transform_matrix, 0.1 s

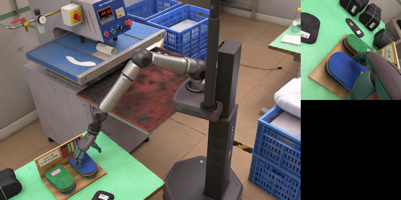R 422 570 77, 0 -1 -100, 30 95 -1, 96, tips 15 -18 120, 21 111 121, 4 112 122, -13 112 118, -28 110 99. Base. Camera -477 1481 1296, 41 -71 -58, -88 -47 -5
matrix: -0.953 0.303 -0.002 0.422 0.303 0.953 -0.006 0.570 0.000 -0.006 -1.000 0.077; gripper: 0.096; thumb: 0.015 -0.018 0.120; index: 0.021 0.111 0.121; middle: 0.004 0.112 0.122; ring: -0.013 0.112 0.118; little: -0.028 0.110 0.099
base: 0.000 0.000 0.000

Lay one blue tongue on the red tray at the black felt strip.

matrix: -0.953 0.303 -0.001 0.422 0.303 0.953 -0.004 0.570 -0.001 -0.004 -1.000 0.073; little: -0.028 0.110 0.098
